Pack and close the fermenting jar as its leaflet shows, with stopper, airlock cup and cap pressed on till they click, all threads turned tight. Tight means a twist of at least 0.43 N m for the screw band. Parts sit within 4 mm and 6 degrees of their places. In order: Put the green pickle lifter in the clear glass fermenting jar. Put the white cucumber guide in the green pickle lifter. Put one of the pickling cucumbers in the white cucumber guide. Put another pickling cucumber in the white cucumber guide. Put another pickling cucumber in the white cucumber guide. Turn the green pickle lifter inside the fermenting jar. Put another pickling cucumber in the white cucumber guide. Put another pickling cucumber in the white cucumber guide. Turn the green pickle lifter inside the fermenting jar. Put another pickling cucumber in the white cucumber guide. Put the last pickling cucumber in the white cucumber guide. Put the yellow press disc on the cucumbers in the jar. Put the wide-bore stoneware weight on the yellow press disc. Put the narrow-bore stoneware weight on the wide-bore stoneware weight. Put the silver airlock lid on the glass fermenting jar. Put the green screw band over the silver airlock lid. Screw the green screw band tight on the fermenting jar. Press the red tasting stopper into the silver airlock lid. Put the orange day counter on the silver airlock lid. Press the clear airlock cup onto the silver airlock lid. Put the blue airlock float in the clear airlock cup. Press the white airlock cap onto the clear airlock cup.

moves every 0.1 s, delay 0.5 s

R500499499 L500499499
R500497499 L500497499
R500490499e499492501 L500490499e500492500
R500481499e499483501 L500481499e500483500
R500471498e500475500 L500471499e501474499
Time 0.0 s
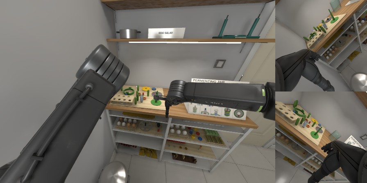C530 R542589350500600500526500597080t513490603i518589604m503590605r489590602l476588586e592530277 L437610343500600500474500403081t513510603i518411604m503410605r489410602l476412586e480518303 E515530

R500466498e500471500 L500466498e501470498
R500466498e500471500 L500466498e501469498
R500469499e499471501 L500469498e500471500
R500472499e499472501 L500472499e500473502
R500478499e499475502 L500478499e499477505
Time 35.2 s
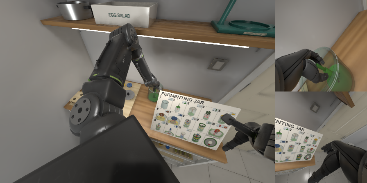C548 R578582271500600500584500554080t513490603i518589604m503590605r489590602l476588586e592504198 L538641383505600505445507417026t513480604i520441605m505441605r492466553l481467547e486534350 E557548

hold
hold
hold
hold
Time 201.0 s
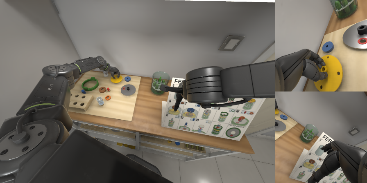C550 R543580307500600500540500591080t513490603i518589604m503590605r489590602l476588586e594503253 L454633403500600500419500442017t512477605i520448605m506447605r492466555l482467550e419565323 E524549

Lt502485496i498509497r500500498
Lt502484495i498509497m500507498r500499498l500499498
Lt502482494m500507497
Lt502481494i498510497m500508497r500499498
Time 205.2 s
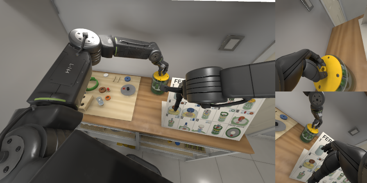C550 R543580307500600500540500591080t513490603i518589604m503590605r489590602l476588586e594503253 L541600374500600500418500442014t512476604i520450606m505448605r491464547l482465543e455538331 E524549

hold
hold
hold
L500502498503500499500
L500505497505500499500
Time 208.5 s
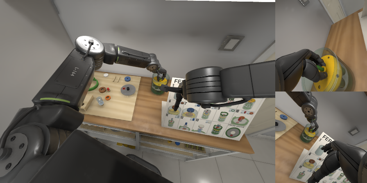C550 R543580307500600500540500591080t513490603i518589604m503590605r489590602l476588586e594503253 L541612374502600505418504442016t512477604i520450606m505447605r491464547l482465543e456543332 E524549

Lt502505500i500493499r500501503l501502504
L500498498r501502503l500500503
L500491498t501500501i499500500r500501504l501501504e501494499
L500482498t500493499i500502500m500503499e500488498
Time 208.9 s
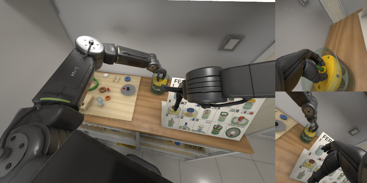C550 R543580307500600500540500591080t513490603i518589604m503590605r489590602l476588586e594503253 L541612374502600505418504442023t511480604i520445605m505443605r491464548l482465543e456543332 E524549

L500471499t501484498i499507500m500507498r500499500l501500500
L499465499t501478494i499510498m500510496r500500497l500500498
L499465498t500502501i500499501m500498501r500500501l500500501
L499470498t499510502i501498501m500494502r500500502l500500501
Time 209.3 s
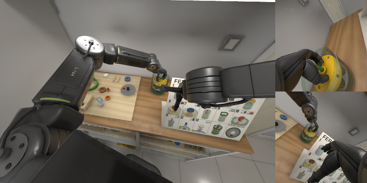C550 R543580307500600500540500591080t513490603i518589604m503590605r489590602l476588586e594503253 L541612374502600504418504442034t513485604i520436605m505440605r492466553l482467548e456543332 E524549

L500481499r500500502
L500489499t499506501r500500501l500500501
hold
hold
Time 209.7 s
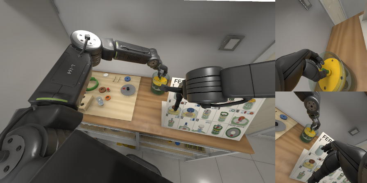C550 R543580307500600500540500591080t513490603i518589604m503590605r489590602l476588586e594503253 L541603374502600505418504442009t514468601i519444604m505448603r492466553l482467548e455538331 E524549

hold
hold
L488498498t500505500i500495500m500495500
L474496498t500510500i500490500m500489500
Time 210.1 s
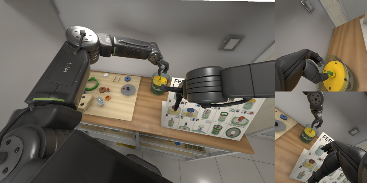C550 R543580307500600500540500591080t513490603i518589604m503590605r489590602l476588586e594503253 L541598374502600505418504442028t512481605i520440605m505441605r492467555l482467550e454536331 E524549

L456493498t500516500i500485500m500485500e461495496
L443491498499500500500t500518500i500483500m500483500e450495493
L434491498t500516500i500485500m500485500e442497489
L429493497498499501500i500490500e439500485
L428496497
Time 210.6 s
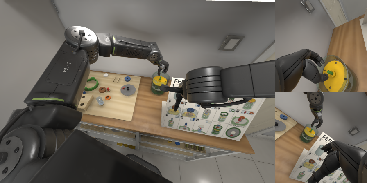C550 R543580307500600500540500591080t513490603i518589604m503590605r489590602l476588586e594503253 L538598374502600505418504442036t512484605i520436605m505436605r492467555l482467550e451536331 E524549

L427499497
L428503496
L427505497499499501500
L428508497e449516471
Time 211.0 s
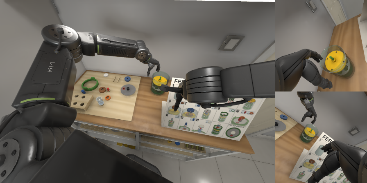C550 R543580307500600500540500591080t513490603i518589604m503590605r489590602l476588586e594503253 L520596374502600504419504442074t512504605i520417606m505418606r492467555l482467550e435534328 E524549

L428511497
L429514497498500501500
L429516497
L430518497498499501500
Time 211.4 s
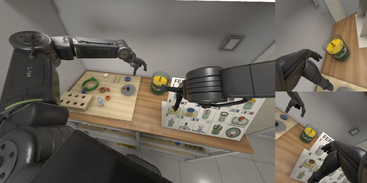C550 R543580307500600500540500591080t513490603i518589604m503590605r489590602l476588586e594503253 L501596373502600504419503441076t512505605i520416606m505416606r492467555l482467550e420537322 E524549

L431520497
L432523497
L433526497
L434529497499499501500
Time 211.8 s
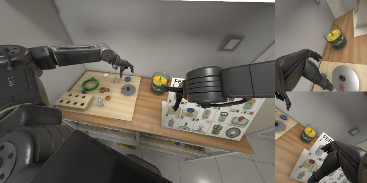C550 R543580307500600500540500591080t513490603i518589604m503590605r489590602l476588586e594503253 L476600373501600502419502441076t512505605i520416606m505416606r492467555l482467550e401544310 E524549

L435531497
L439533497
L446535497
L461535498
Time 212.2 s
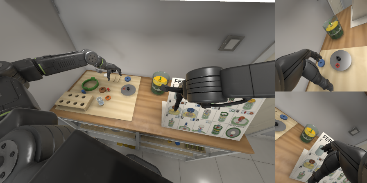C550 R543580307500600500540500591080t513490603i518589604m503590605r489590602l476588586e594503253 L458606372501600501420502440076t512505605i520416606m505416606r492467555l482467550e394549302 E524549

L476533498
L489523499
hold
hold
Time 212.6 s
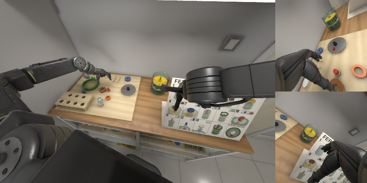C550 R543580307500600500540500591080t513490603i518589604m503590605r489590602l476588586e595503253 L438615372501600500420501440076t512505605i520416606m505416606r492467555l482467550e388554294 E524549

L500501498
hold
hold
hold
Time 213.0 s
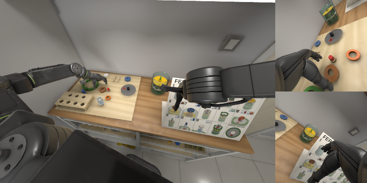C550 R543580307500600500540500591080t513490603i518589604m503590605r489590602l476588586e595503253 L430625372501600500420501440076t512505605i520416606m505416606r492467555l482467550e388555294 E524549

hold
L502498499
hold
hold
hold
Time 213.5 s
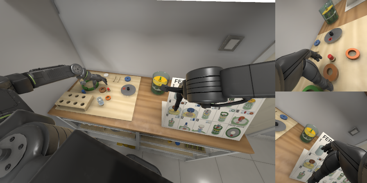C550 R543580307500600500540500591080t513490603i518589604m503590605r489590602l476588586e595503253 L430626372500600500420500440076t512505605i520416606m505416606r492467555l482467550e388555294 E524549

hold
L501510498t500496500i500504500m500504500
L502521499
L501529499t500496500m500504500
L501529499t500497500i500503500m500505500
L501521498t500497500i500503500
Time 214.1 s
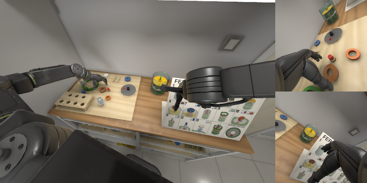C550 R543580307500600500540500591080t513490603i518589604m503590605r489590602l476588586e595503253 L431626372500600500420500440076t512505605i520416606m505416606r492467555l482467550e388555294 E524549

L501512498t500497500i500503500m500505500
Lt500497500i500503500m500505500
Lt500497500i500503500m500505500
Lt500497500i500503500m500505500
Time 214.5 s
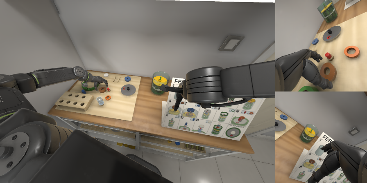C550 R543580307500600500540500591080t513490603i518589604m503590605r489590602l476588586e595503253 L431632372500600500420500440068t512501605i520420606m505420605r492467555l482467550e389556296 E524549

Lt500497500i500503500m500505500
Lt500497500i500503500m500505500
Lt500497500i500503500m500505500
Lt500500499i500503500m500501500
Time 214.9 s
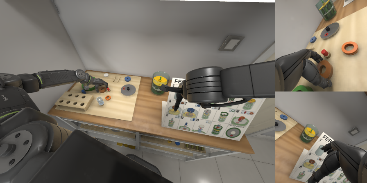C550 R543580307500600500540500591080t513490603i518589604m503590605r489590602l476588586e595503253 L431636372500600500420500440059t513497605i520424606m505427605r492467555l482467550e391556298 E524549

Lt500502500i500503500
Li500504500
Li500504499
Li500504500
Lt500501500i500505500
Lt500498500i500501500m500502499
Lt500489500i499504499m500506499r500499499l500500498
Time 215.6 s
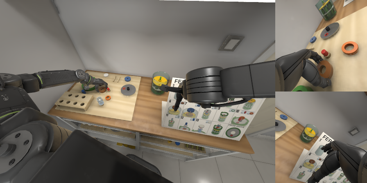C550 R543580307500600500540500591080t513490603i518589604m503590605r489590602l476588586e595503253 L431636372500600500420501440052t513497605i520431606m505432606r492467555l482467550e391556298 E524549

Lt501481499i499507499m500509498r500500497l501500498
Lt501480499i499509499m500509498
Lt501480498i499511499m500510498r500500498l501499498
Lt501480498m500511498r500500498l501500498
L500497499i499511498r500500498
L501487499r500500498l500500498
L503475499
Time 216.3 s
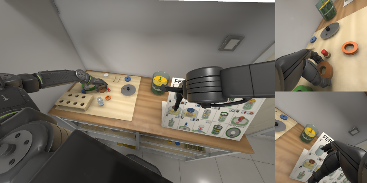C550 R543580307500600500540500591080t513490603i518589604m503590605r489590602l476588586e595503253 L431636372500600500420500440048t513495605i520434605m505434605r492466554l482467549e391556298 E524549

L517464499t501479498r500500498l500500498
L532460498
L548460499r500500498l500500498
L558464500
L564467501500501500500
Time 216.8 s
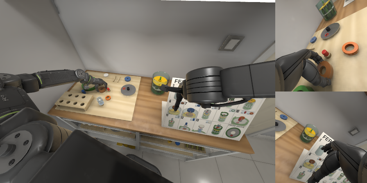C550 R543580307500600500540500591080t513490603i518589604m503590605r489590602l476588586e595503253 L431635372500600501420501439047t513495605i520436605m505435605r492466551l483467546e391556298 E524549

L567470500
L568473500r500499499l500499499
L570474500
L571477499
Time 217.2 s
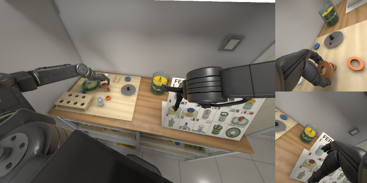C550 R543580307500600500540500591080t513490603i518589604m503590605r489590602l476588586e595503253 L443622372500600500420500439047t512495605i520436605m505435605r492466549l482467544e390554297 E524549

L571479499500501499500e537484535
L571482499r499499500l500499500
L571483500
L571484500500501500500
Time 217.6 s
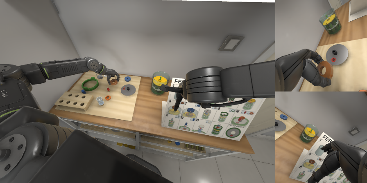C550 R543580307500600500540500591080t513490603i518589604m503590605r489590602l476588586e594503253 L463614373500600500420500440047t512495605i520436605m505435605r492466548l482466543e396551306 E524549

L572483500
L572483499
L571481499
L571480499501501499500e557487521
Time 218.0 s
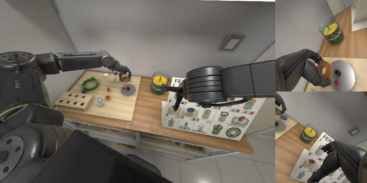C550 R543580307500600500540500591080t513490603i518589604m503590605r489590602l476588586e594503253 L482608373500600500420500441047t512495605i520436605m505435605r492465547l482465543e404547313 E524549

L570479500e560487518
L570477500e561487514
L568478500
L563485499
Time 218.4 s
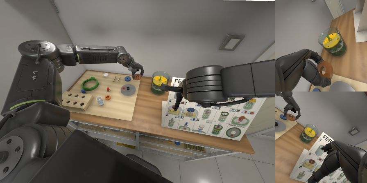C550 R543580307500600500540500591080t513490603i518589604m503590605r489590602l476588586e594503253 L506603374500600499419499441047t512495605i520436605m505435605r491465548l482465543e423542325 E524549

L554495499
L537509499
L521517499
L508516499
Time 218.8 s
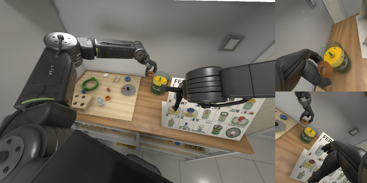C550 R543580307500600500540500591080t513490603i518589604m503590605r489590602l476588586e594503253 L527597374500600500419500442047t512495605i520436605m505435605r491465548l482465543e441539330 E524549

hold
L499504499
hold
hold
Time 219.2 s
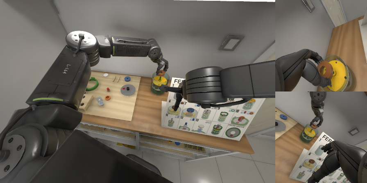C550 R543580307500600500540500591080t513490603i518589604m503590605r489590602l476588586e593503253 L541598374500600500419500442047t512495605i520436605m505435605r491465548l482465543e454540331 E524549

hold
hold
L500499499
L500500499
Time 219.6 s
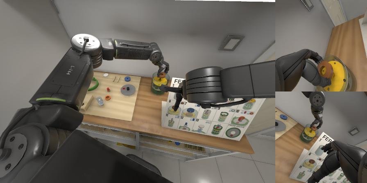C550 R543580307500600500540500591080t513490603i518589604m503590605r489590602l476588586e594503253 L542600374501600500419500442047t512495605i520436605m505435605r491465548l482465543e455541332 E524549

L500503499501501499500
L500508498
L500515498e504505501
L500519499
L500519499
L499517499
L499514498
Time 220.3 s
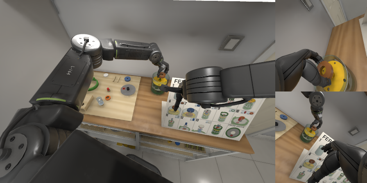C550 R543580307500600500540500591080t513490603i518589604m503590605r489590602l476588586e594503253 L542601375501600500418501442047t512495605i520436605m505435605r491465548l482465543e455542332 E524549

L499510498
hold
L500502499
hold
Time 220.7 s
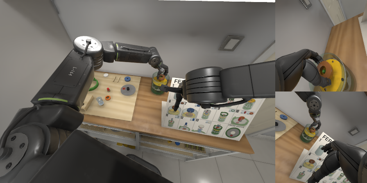C550 R543581307500600500540500591080t513490603i518589604m503590605r489590602l476588586e594503253 L542607375501600501418502443047t512495605i520436605m505435605r491465548l482465543e456544332 E524549

hold
hold
hold
hold
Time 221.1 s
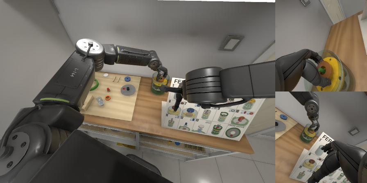C550 R543581307500600500540500591080t513490603i518589604m503590605r489590602l476588586e594503253 L542610375501600501418502443047t512495605i520436605m505435605r491465548l482465543e456546332 E524549

L499499498
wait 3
L499502499
L499505499
L499506499
hold
L500501498
hold
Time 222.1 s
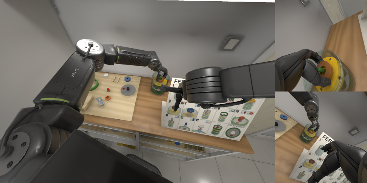C550 R543581307500600500540500591080t513490603i518589604m503590605r489590602l476588586e594503253 L542610375501600501418502443047t512495605i520436605m505435605r491465548l482465543e456546332 E524549

hold
Lt502479498i499509499m500511497r500499499
Lt501484499i499507499m500508498
Lt500495500i500502500m500503499r500499500
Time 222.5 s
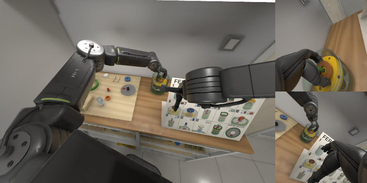C550 R543581307500600500540500591080t513490603i518589604m503590605r489590602l476588586e594503253 L542612375501600501418502443047t512495605i520436605m505435605r491465548l482465543e456547332 E524549

Lt500501500i500499500m500499500r500501501
Lt500501500
Lt500501500i500498500m500498500
Lt500502500i500498500m500498500
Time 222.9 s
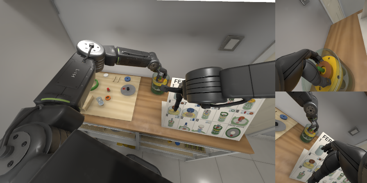C550 R543581307500600500540500591080t513490603i518589604m503590605r489590602l476588586e594503253 L542612375501600501418502443047t512495605i520436605m505435605r491465547l482465543e456547332 E524549

Lt500505500i500493500m500492500r500500501l500501501
Lt500505500i500491500m500491500l500500502
Lt500502500i499492500r500501505l500501503
Lt500498500m500495500r500500504l501502504
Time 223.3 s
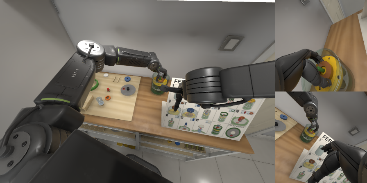C550 R543581307500600500540500591080t513490603i518589604m503590605r489590602l476588586e594503253 L542612375501600501418502443051t513497605i521434605m505434605r491465548l482465543e456547332 E524549

L500498499t500496500m500495500r500501503l501502504
L500492499r500500502l500500502
L500483499t500498500m499495499l500500501
L500473499r500500502l500500501
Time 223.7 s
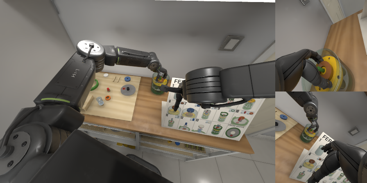C550 R543581307500600500540500591080t513490603i518589604m503590605r489590602l476588586e594503253 L542612375501600501418502443062t513502605i521426606m506427606r491465549l481465544e456547332 E524549

L500466499
L500466499r500500502l500500501
L500471499m500501500l501500501
L500481498
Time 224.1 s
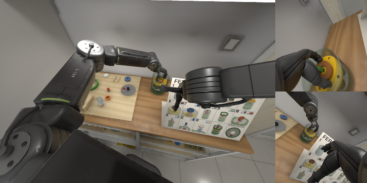C550 R543581307500600500540500591080t513490603i518589604m503590605r489590602l476588586e594503253 L542612375502600501418502443061t513498605i520424606m506425606r492466553l482467548e456546332 E524549

L500489498m501503501
hold
hold
hold
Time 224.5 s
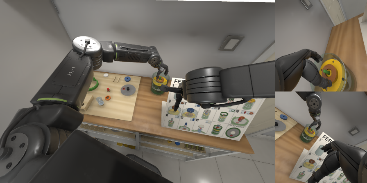C550 R543581307500600500540500591080t513490603i518589604m503590605r489590602l476588586e594503253 L542603375502600501418502443063t513498605i520424606m505421605r492466555l482467549e454543332 E524549

hold
L488496504t500506500i500494500m500493500e493497499
L474493511t500508500i500492500m500492500e483497499
L457490519500499500500
